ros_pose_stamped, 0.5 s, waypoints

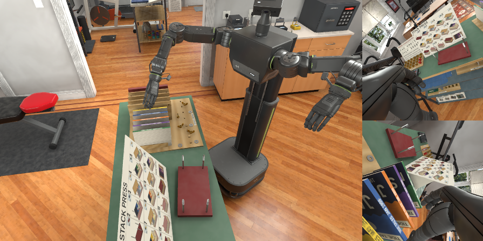R 668 -143 217, 46 -19 -87, 43 90 3, 67, tips 13 0 105, 18 79 106, 3 80 105, -10 79 102, -24 79 90. L 324 495 366, 0 0 -100, -100 0 0, 46, tips 13 -11 105, 18 -71 105, 3 -68 105, -10 -68 102, -23 -71 92. Base. Camera 1044 705 922, -41 -61 -68, -82 57 -2
right_pose: {position: {x: 0.6678, y: -0.1431, z: 0.2172}, orientation: {x: 0.217, y: 0.942, z: -0.042, w: 0.254}}
right_gripper: {position: 0.0671}
right_thumb: {thumb_x: 0.0127, thumb_y: -0.0005, thumb_z: 0.1054}
right_index: {index_x: 0.0175, index_y: 0.0786, index_z: 0.1056}
right_middle: {middle_x: 0.0034, middle_y: 0.0799, middle_z: 0.1052}
right_ring: {ring_x: -0.0104, ring_y: 0.0789, ring_z: 0.1022}
right_little: {little_x: -0.0237, little_y: 0.0795, little_z: 0.0900}
left_pose: {position: {x: 0.3244, y: 0.4948, z: 0.3661}, orientation: {x: 0.707, y: -0.707, z: 0.000, w: 0.001}}
left_gripper: {position: 0.0457}
left_thumb: {thumb_x: 0.0127, thumb_y: -0.0109, thumb_z: 0.1046}
left_index: {index_x: 0.0176, index_y: -0.0706, index_z: 0.1054}
left_middle: {middle_x: 0.0034, middle_y: -0.0680, middle_z: 0.1053}
left_ring: {ring_x: -0.0105, ring_y: -0.0681, ring_z: 0.1022}
left_little: {little_x: -0.0232, little_y: -0.0706, little_z: 0.0918}
base: {forward: 0.0000, left: 0.0000, turn_left: 0.000}

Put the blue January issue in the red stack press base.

right_pose: {position: {x: 0.6679, y: -0.1433, z: 0.2049}, orientation: {x: 0.217, y: 0.941, z: -0.042, w: 0.254}}
right_gripper: {position: 0.0383}
right_thumb: {thumb_x: 0.0128, thumb_y: 0.0153, thumb_z: 0.1046}
right_index: {index_x: 0.0175, index_y: 0.0631, index_z: 0.1054}
right_middle: {middle_x: 0.0034, middle_y: 0.0649, middle_z: 0.1053}
right_ring: {ring_x: -0.0104, ring_y: 0.0655, ring_z: 0.1022}
right_little: {little_x: -0.0229, little_y: 0.0641, little_z: 0.0919}
left_pose: {position: {x: 0.3243, y: 0.4946, z: 0.3662}, orientation: {x: 0.707, y: -0.707, z: 0.000, w: 0.001}}
left_gripper: {position: 0.0227}
left_thumb: {thumb_x: 0.0127, thumb_y: -0.0247, thumb_z: 0.1026}
left_index: {index_x: 0.0175, index_y: -0.0567, index_z: 0.1045}
left_middle: {middle_x: 0.0034, middle_y: -0.0578, middle_z: 0.1043}
left_ring: {ring_x: -0.0105, ring_y: -0.0596, ring_z: 0.1023}
left_little: {little_x: -0.0231, little_y: -0.0611, little_z: 0.0916}
base: {forward: 0.0003, left: 0.0000, turn_left: 0.001}
